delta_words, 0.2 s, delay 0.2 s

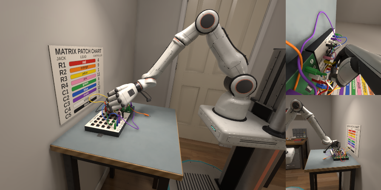R -172 344 696, -83 54 17, -19 0 -98, 0, tips 24 54 155, 26 78 157, 9 62 105, -14 57 94, -30 55 84. Base. Camera 413, 3 34 94, 100 -9 0

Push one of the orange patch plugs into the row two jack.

R right 0t504524485i505478485m500500495r500500495l501501495 B500500500
